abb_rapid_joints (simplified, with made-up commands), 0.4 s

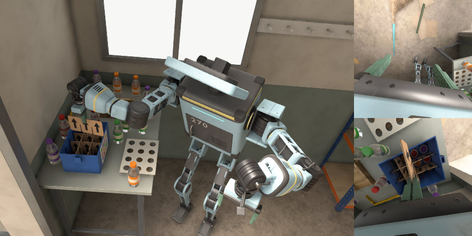R joints 118 -9 82 95 82 98 -17, 423 -533 273, -1 0 -100, 94 34 -1, 2. L joints 123 44 -74 82 96 -115 41, 528 308 377, 0 0 -100, 0 -100 0, 110. Torso joints 453. Base. Camera 1113 356 1255, -66 -35 -66, -52 85 7
T_ROB_R: MoveAbsJ [117.7,-8.6,82.1,94.6,82.1,98.3,-16.8], v10, fine, tool0;
T_ROB_R: g_MoveTo 2.0;
T_ROB_L: MoveAbsJ [122.8,44.5,-73.7,82.5,95.8,-115.3,40.6], v10, fine, tool0;
T_ROB_L: g_MoveTo 110.0;
Set_torso [452.6];
Set_base [0.0,0.0,0.0];

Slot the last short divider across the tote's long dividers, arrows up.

T_ROB_R: MoveAbsJ [116.2,-8.4,84.3,84.8,85.5,96.8,-17.1], v200, fine, tool0;
T_ROB_R: g_MoveTo 2.9;
T_ROB_L: MoveAbsJ [122.8,44.5,-73.7,82.5,95.9,-115.3,40.7], v10, fine, tool0;
Set_base [-0.1,-0.2,0.0];
